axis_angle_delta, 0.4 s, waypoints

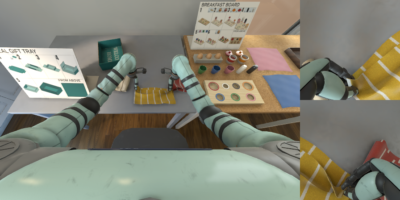R 445 -130 831, -62 14 -77, 75 -18 -64, 0, tips 8 38 102, 17 41 104, 3 49 106. L 453 91 833, -63 -6 -77, -77 -6 63, 0, tips 12 -37 104, 18 -46 105, 4 -46 104. Base. Head 0 60. Camera 96 0 1403, 43 0 -90, 0 -100 0

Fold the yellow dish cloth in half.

right position: -0.3 0.0 0.3; rotation: -0.01 -0.66 0.75 1.5; gripper: 2.2; thumb: 0.5 -1.7 0.2; index: 0.1 1.5 0.2; middle: 0.1 0.8 -0.1
left position: -0.4 0.0 0.3; rotation: 0.37 -0.88 -0.31 1.2; gripper: 2.1; thumb: 0.0 1.6 0.0; index: -0.1 -1.0 -0.1; middle: 0.0 -1.0 0.1
base: 0.0 0.0 0.0
